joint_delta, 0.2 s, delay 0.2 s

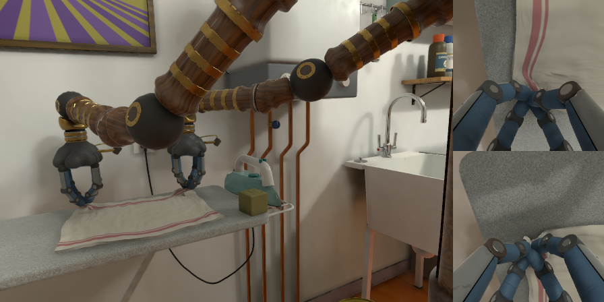R joints -51 54 32 41 -25 -89 -94, 688 283 920, 1 1 -100, -58 82 0, 0, tips 0 -7 177, 16 4 177, 3 4 169, -9 4 178. L joints 47 41 -31 66 20 -102 25, 702 610 920, 0 0 -100, -72 -70 0, 0, tips 0 9 171, 13 5 175, 1 -7 176, -12 3 175. Torso joints 501. Camera -236 591 1181, 88 -44 -15, -45 -89 -4

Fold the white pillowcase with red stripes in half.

R408417517696481465497500t500525481i463497471m496480484r540496466 L562428515642509493471500t500486490i467495474m498535470r535496473
